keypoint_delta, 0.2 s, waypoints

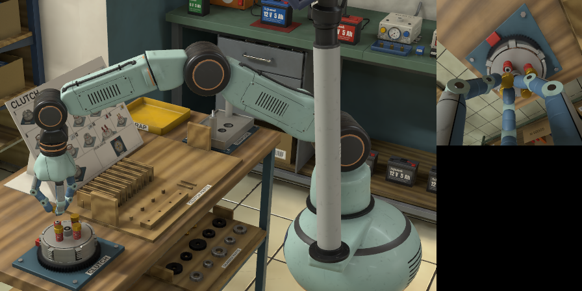R -346 911 1437, -1 100 0, 99 1 -11, 14, tips 0 -20 146, 12 8 145, -9 4 145. Base. Camera 1049, 1 46 89, 100 -3 0

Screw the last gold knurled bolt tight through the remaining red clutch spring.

R500503501513500499487500501t501514493i490484491m502499499 B500500500
